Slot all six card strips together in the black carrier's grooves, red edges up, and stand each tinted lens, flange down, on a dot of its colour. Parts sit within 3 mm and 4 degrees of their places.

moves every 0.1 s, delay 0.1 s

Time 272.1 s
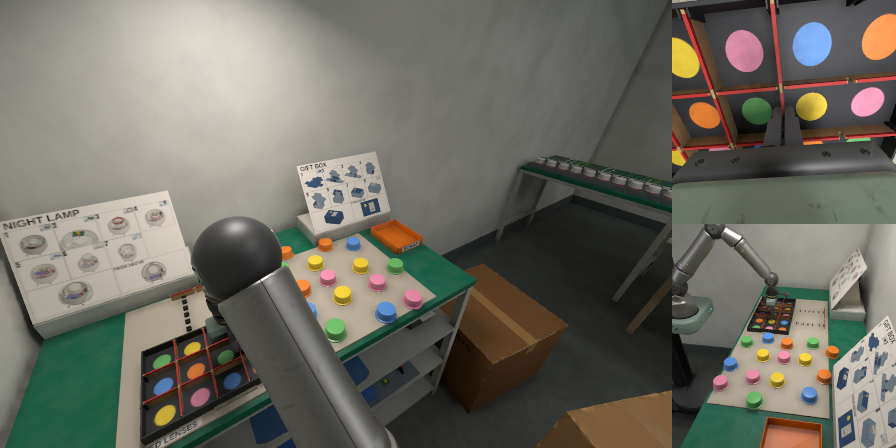C531 R433673367500600500586500552003e472552314

hold
R500500500500500500516
hold
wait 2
R500498501
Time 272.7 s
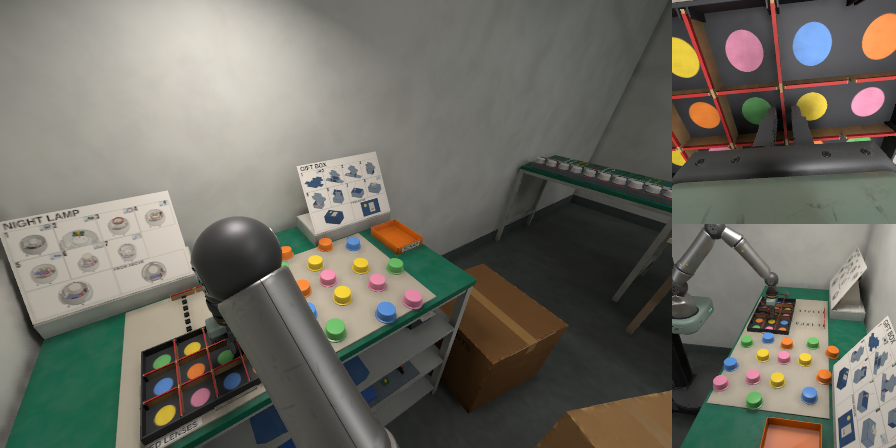C531 R433673367500600500586500552019e472552314

R500492501500498500500
R499485501501495500500
R498476502503490499500
R495475506504485499500
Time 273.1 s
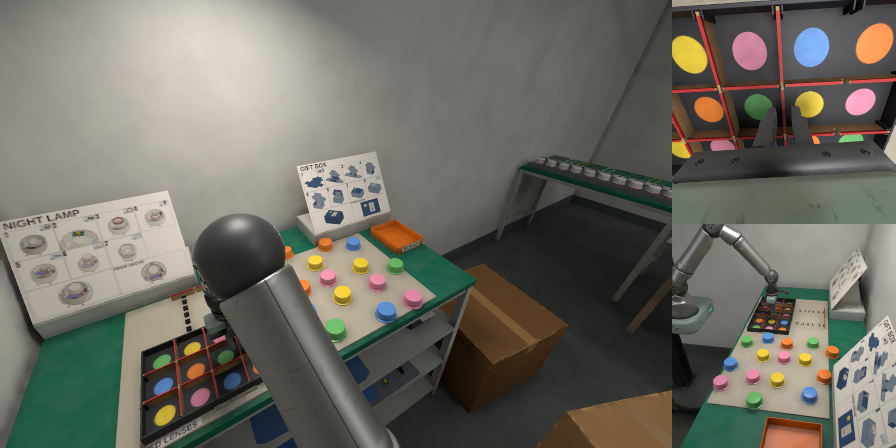C531 R433669368500600501583499556019e473551313

R489484514504483499500
R484494520505482498506
R480499525505481498500
R479500527505481499500
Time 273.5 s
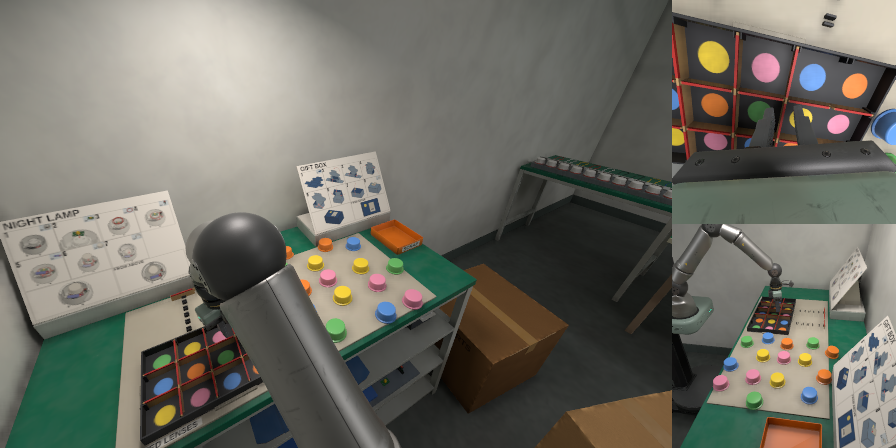C531 R427662375501600509564493576025e473550312

R479501528505482499500
R477500527505482499500
R477500528505482499500
R478500528505482499500
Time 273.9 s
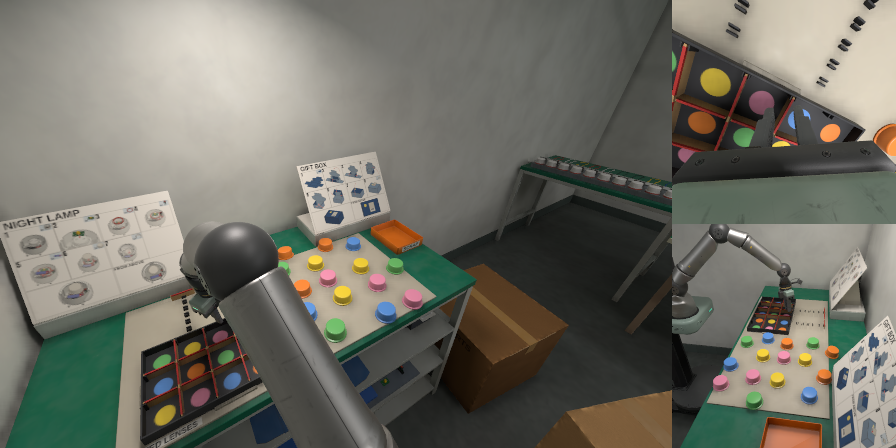C531 R416662389499599517537485592025e468559320

R479500528505482499500
R478500528505482499500
R478500528505482500500
R478500527505481500500
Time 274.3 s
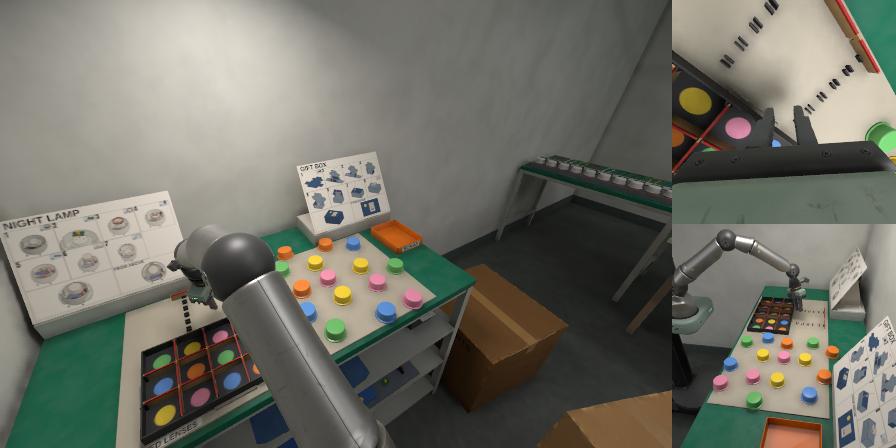C531 R407662400496597522513478597025e466566326

R479500528505481499500
R478500528505482499500
R477500528506482499500
R479501528506482499500
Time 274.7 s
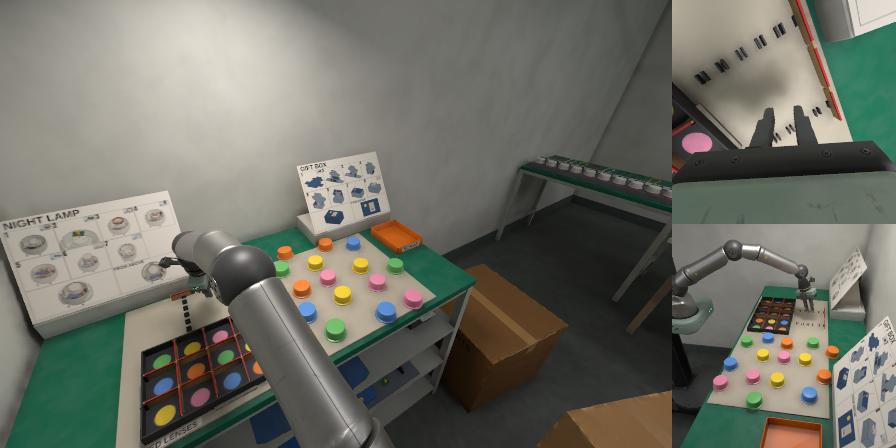C531 R397662412490596527484471595025e463577333

R478502527505482499500
R480505525505483499500
R483511520504485500500
R488514516503489500500
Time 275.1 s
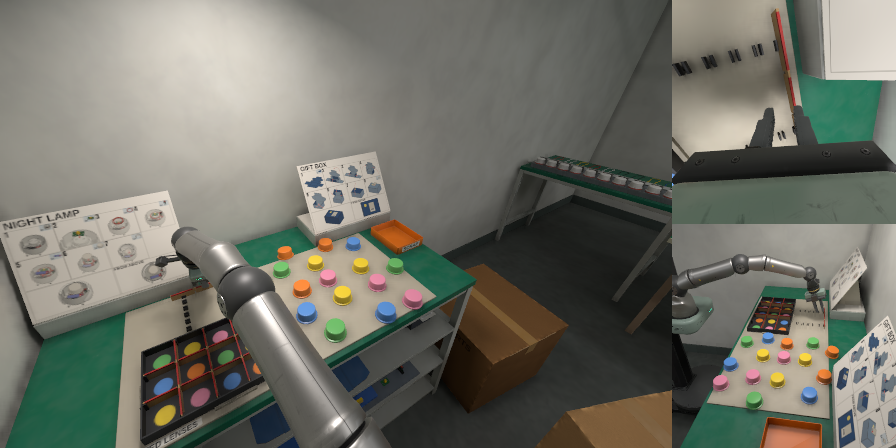C531 R388665424483594531457465583025e459598341

R492512511502494500500
R495507506
R498503502
hold
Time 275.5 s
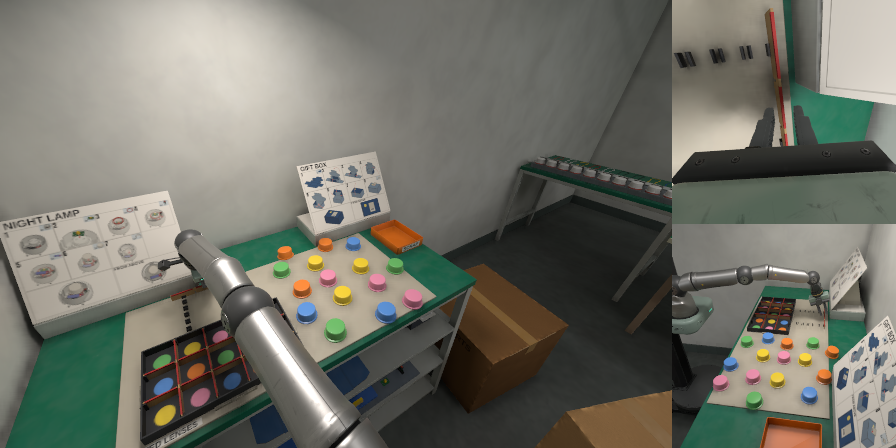C531 R385669428482593531453464580025e457609342

hold
hold
R500503501500499500500
R500507501
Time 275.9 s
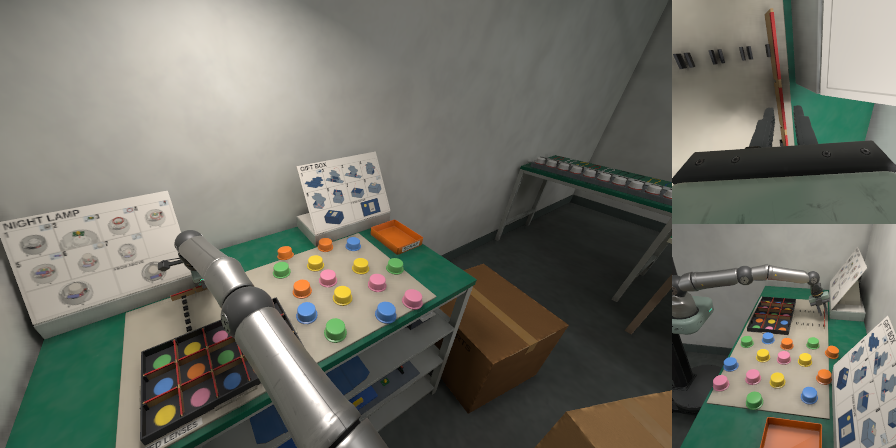C531 R385669428481593531452463580025e457609343

R500509501
R500509501
R500506501
R500503500
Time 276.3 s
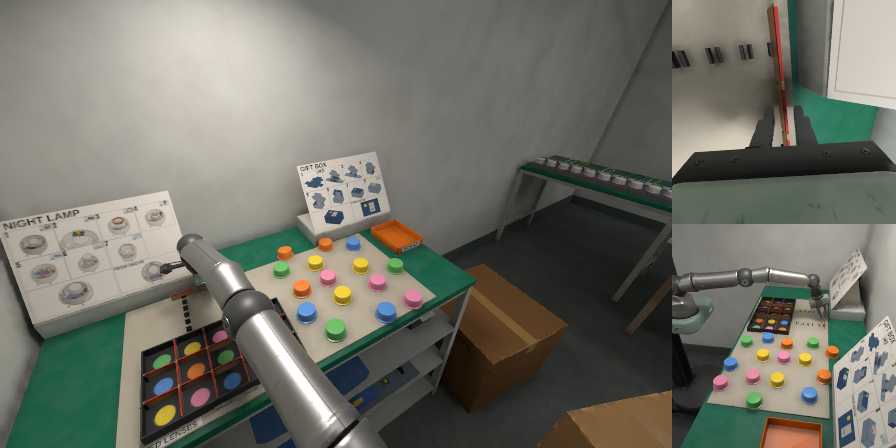C531 R385673428481593531452464580025e457611343

hold
hold
hold
R500500500500500500476
hold
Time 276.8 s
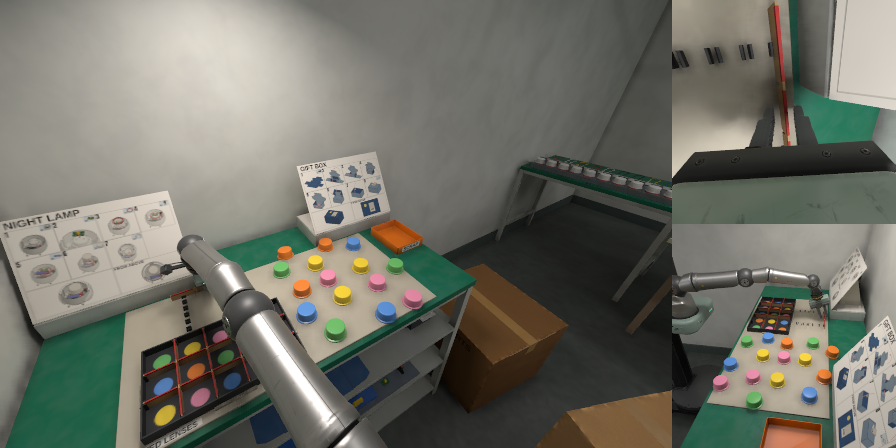C531 R385673428481593531452464580025e457611343

hold
hold
hold
hold
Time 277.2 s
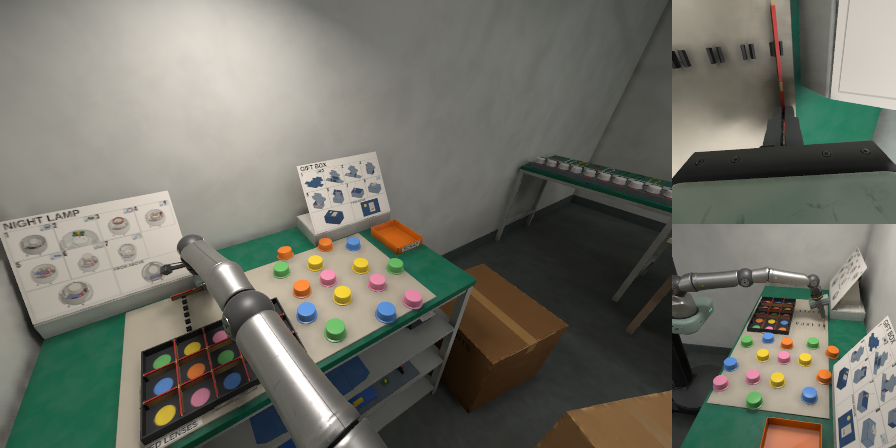C531 R385673428482593531452464580003e457611343

R499494501
R499487501
R499475501
R500468500
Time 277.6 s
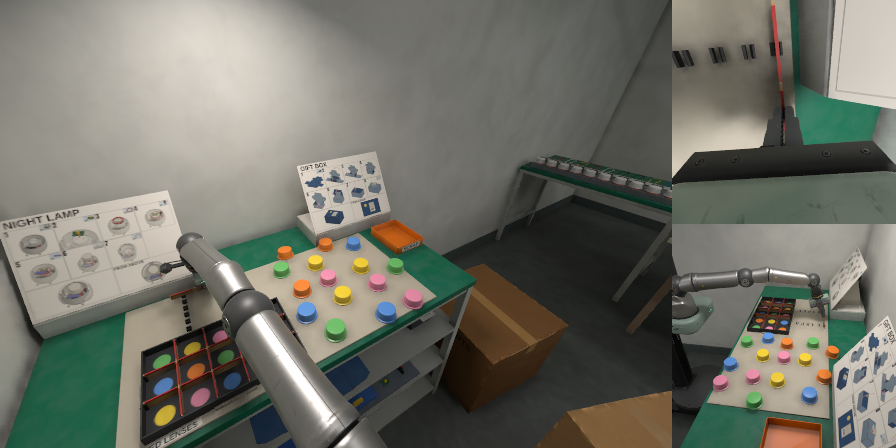C531 R385669428482593531452464580003e457611343

R505477496499504500500
R510481493498508501500
R516490487496513501500
R522496482495516502500
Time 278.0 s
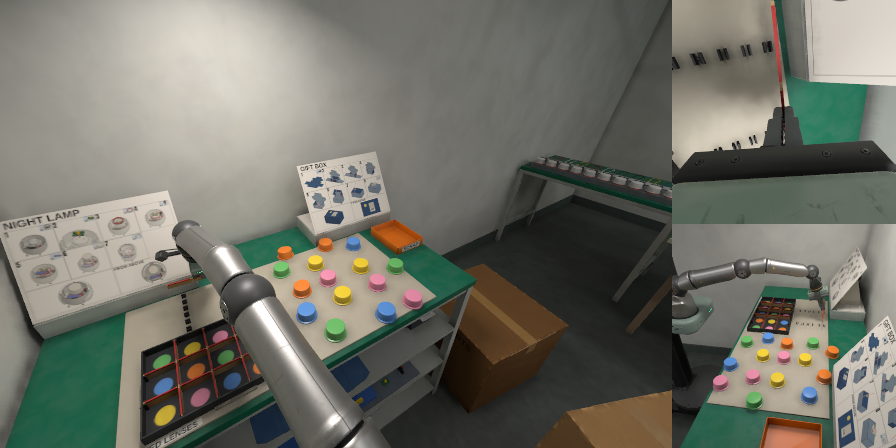C531 R388659426483593531460465584002e459599342

R525500480496517502500
R526500480496518502500
R525501479495518501500
R525500479495517501500
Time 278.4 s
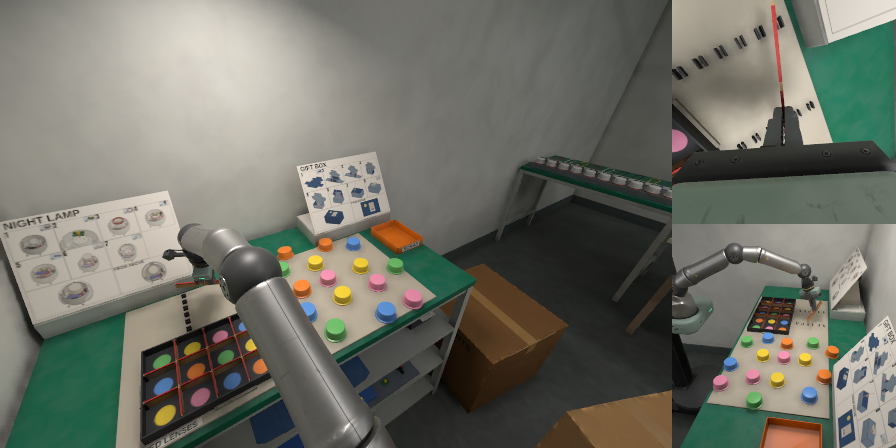C531 R401659416489595528489470595002e466576335

R526499479495517502500
R526500480495517502500
R526500480495517502500
R525500480495517502500
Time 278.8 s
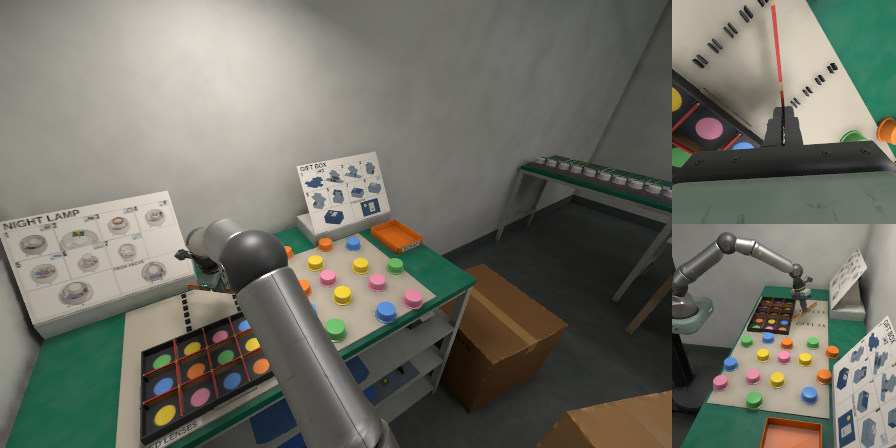C531 R412659406492597524515477596002e471565329

R525500480495518501500
R525501480495518501500
R525500480495517502500
R525499480496517502500
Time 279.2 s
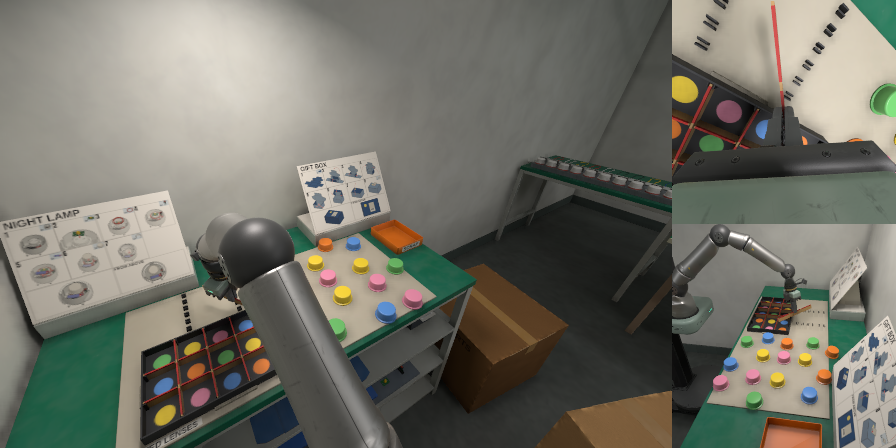C531 R424659398495598519542485590002e475557324

R525500480496517501500
R525500480495517502500
R525500480495517502500
R526500480495518502500
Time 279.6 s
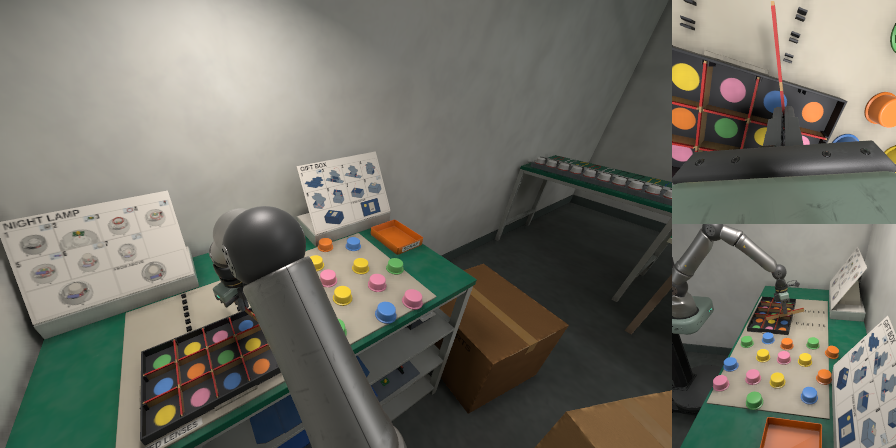C531 R434659390496599514562491578002e478552320

R525500480495518502500
R524500482496517501500
R520502485496514501500
R515505488497511501500
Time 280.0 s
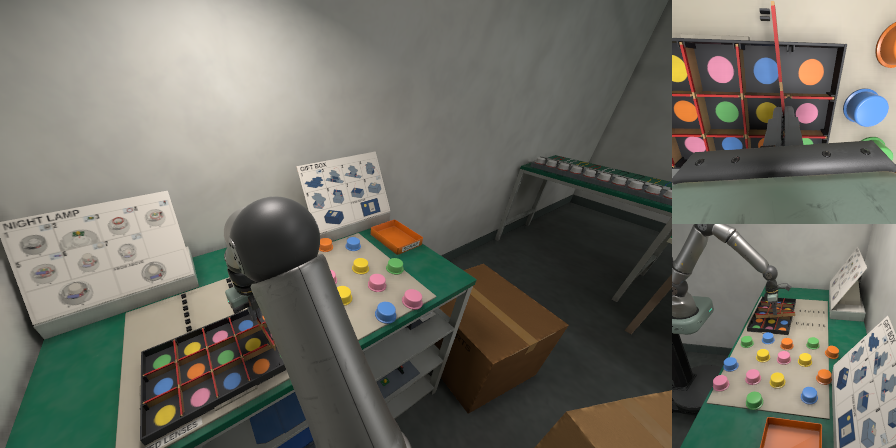C531 R445659381497600508582498557002e484546314

R510505492498507501500
R506503494499503500500
R503501498
hold
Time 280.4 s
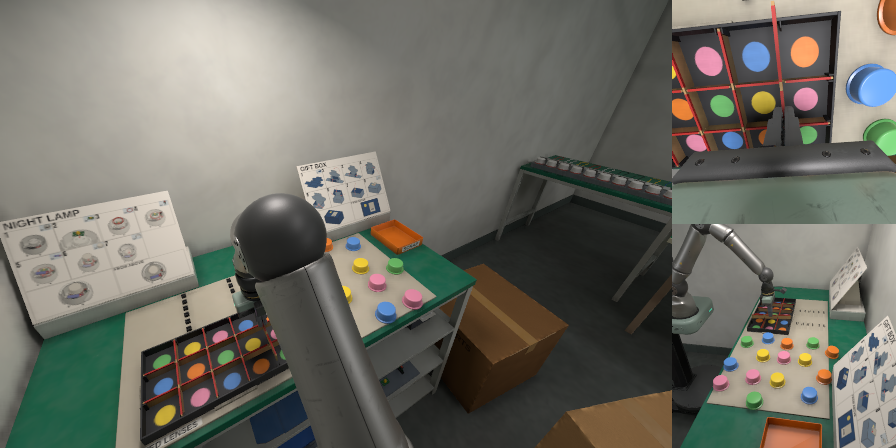C531 R448661378497600506586500552002e485545313

hold
R500507500
R500513499
R500513499
R501509499
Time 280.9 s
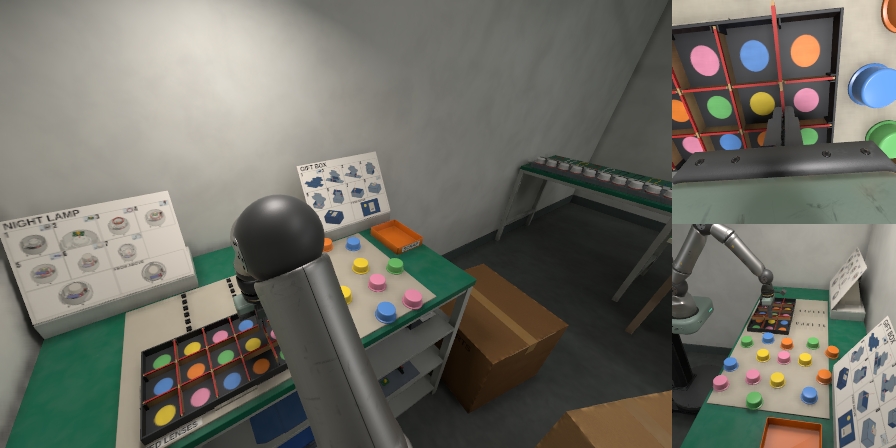C531 R449664378497600506586500552002e484546315

R502506498
R502505497
R501506497499500500500
R500508499498500499500
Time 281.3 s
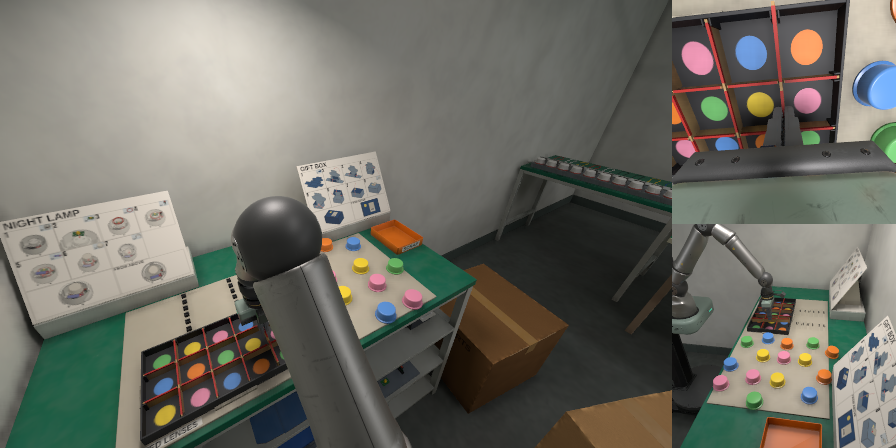C531 R449667377497600506586500552002e484547316

R500510500497500498500
R499511501496500498500
R499510501497500499500
R500509501499500499500
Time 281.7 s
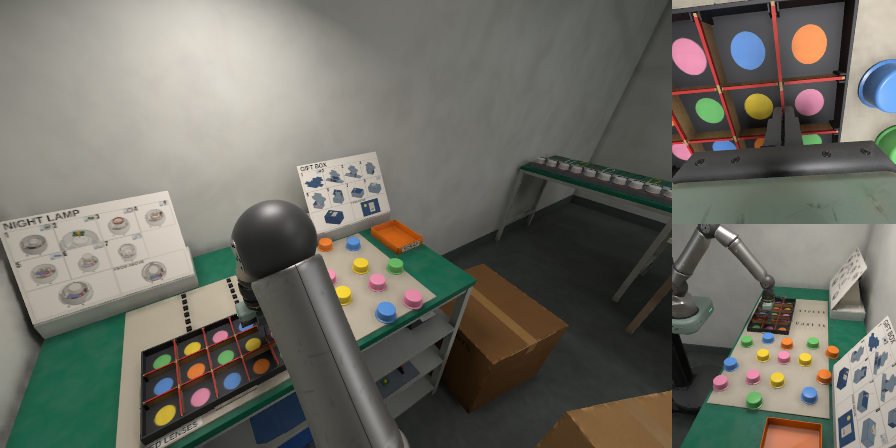C531 R449671377499600501586500551002e481550320

R500505501
R500504500
hold
hold
R500500500
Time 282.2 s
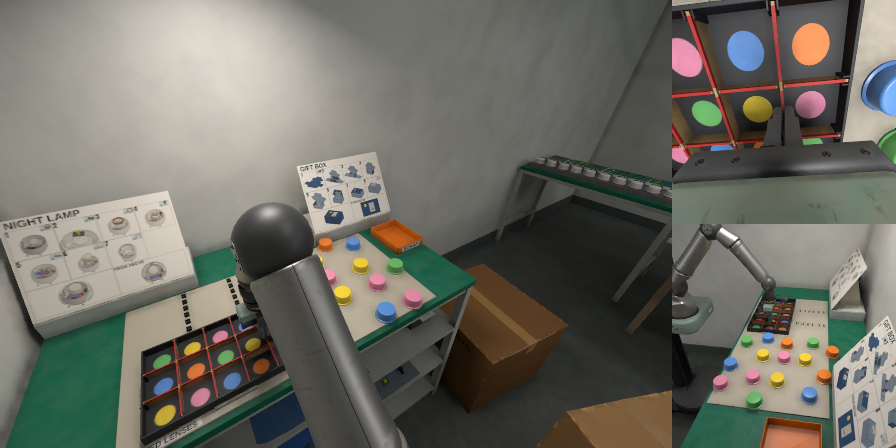C531 R449672377500600500586500551002e481551320

hold
hold
hold
R500500501500500500516
hold
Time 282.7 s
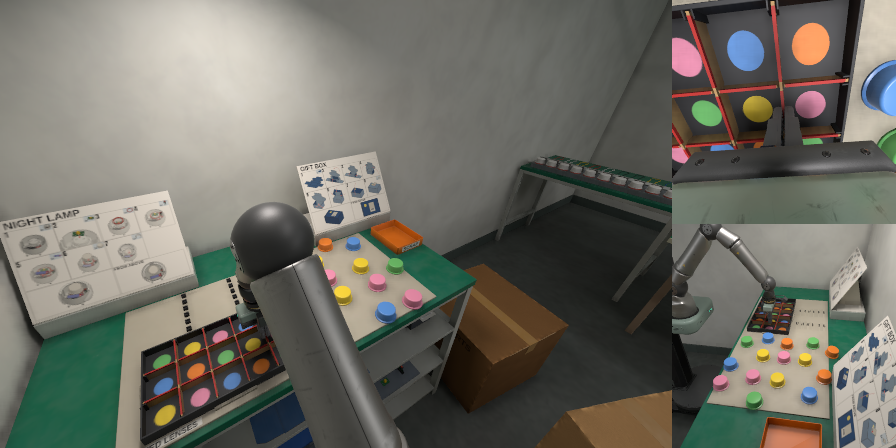C531 R449672377500600500586500551002e481550320

hold
hold
R500498500
R500493500500499500500
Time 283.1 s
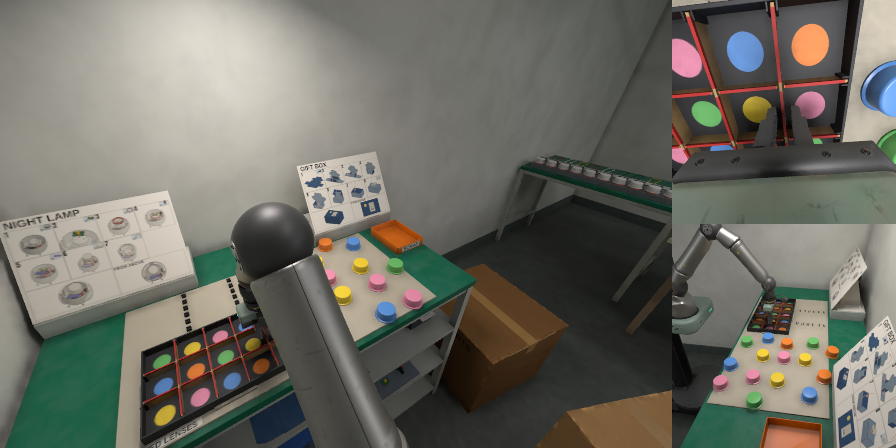C531 R449672377500600500586500551018e481550320

R501485501500497500500
R505476504500492500500
R514474510499487500500
R526483519499484500500
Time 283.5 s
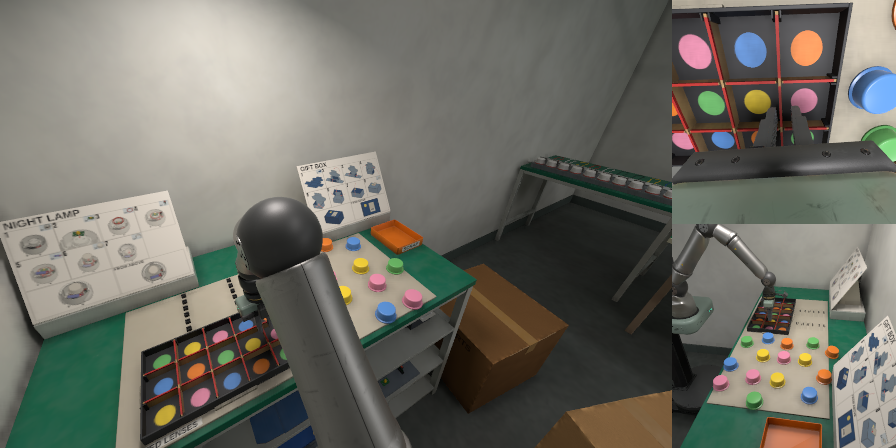C531 R451664379500600500581500559018e484548318

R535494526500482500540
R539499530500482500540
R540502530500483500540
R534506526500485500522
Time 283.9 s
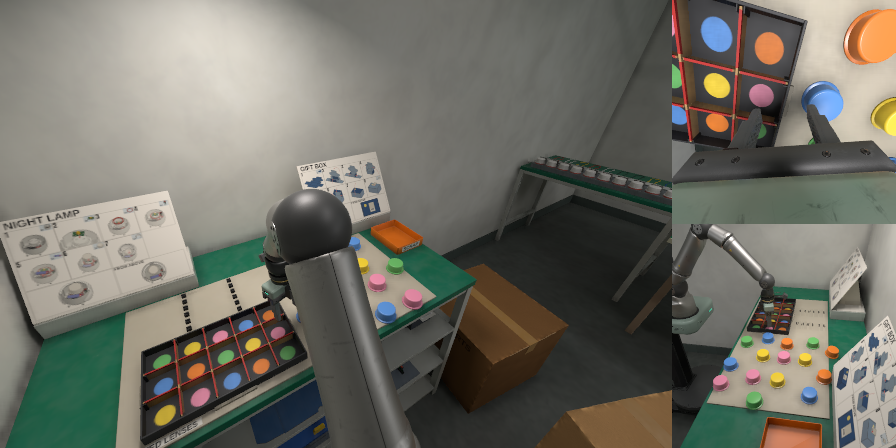C531 R466661391500600500562500578073e493547323

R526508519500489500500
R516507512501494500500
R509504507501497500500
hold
